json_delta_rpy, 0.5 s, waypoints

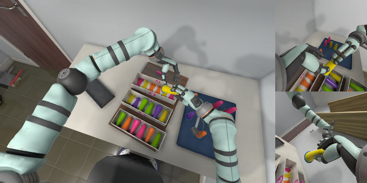R 491 -87 263, 42 66 -63, 32 54 78, 17, tips 13 25 104, 18 54 105, 4 55 105. L 533 -57 281, -61 -30 -73, -66 70 27, 38, tips 13 -14 104, 18 -64 105, 3 -65 106. Base. Camera 237 -29 760, 39 17 -91, 31 -95 -5

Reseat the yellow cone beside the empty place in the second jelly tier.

{"right": {"position": {"x": -3.4, "y": -5.9, "z": 11.5}, "rotation": {"roll": 0.5, "pitch": -0.5, "yaw": 0.0}, "grip": 0.03, "thumb": {"thumb_x": 0.8, "thumb_y": 10.0, "thumb_z": -2.9}, "index": {"index_x": -1.0, "index_y": -5.9, "index_z": -1.5}, "middle": {"middle_x": -0.2, "middle_y": -3.5, "middle_z": -1.3}}, "left": {"position": {"x": 9.3, "y": 7.5, "z": -14.4}, "rotation": {"roll": -1.3, "pitch": -2.3, "yaw": -1.0}, "grip": 0.38, "thumb": {"thumb_x": 0.0, "thumb_y": -3.5, "thumb_z": -0.5}, "index": {"index_x": 0.0, "index_y": 2.0, "index_z": -0.5}, "middle": {"middle_x": 0.0, "middle_y": 1.5, "middle_z": -0.5}}, "base": {"forward": 0.1, "left": -0.1, "turn_left": 0.0}}
